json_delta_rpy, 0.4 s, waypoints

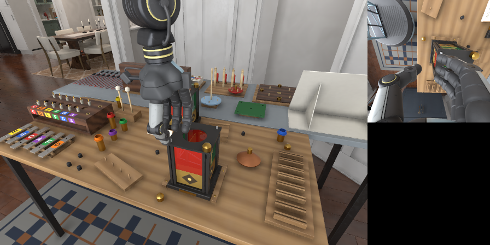R 489 -207 262, 3 -4 -100, 99 -10 3, 34, tips 0 -29 176, 30 27 178, 0 28 178, -30 27 178. Base. Camera 99 -362 541, 81 25 -53, 27 -96 -4

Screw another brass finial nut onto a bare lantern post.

{"arm": {"position": {"x": -8.6, "y": 22.2, "z": -6.8}, "rotation": {"roll": -0.2, "pitch": 0.1, "yaw": 44.7}, "thumb": {"thumb_x": 0.0, "thumb_y": 0.6, "thumb_z": 0.4}, "index": {"index_x": 0.0, "index_y": -0.3, "index_z": -0.3}, "middle": {"middle_x": 0.0, "middle_y": 0.7, "middle_z": 0.4}, "ring": {"ring_x": 0.0, "ring_y": 0.3, "ring_z": 0.1}}, "base": {"forward": 0.1, "left": 0.0, "turn_left": 0.0}}
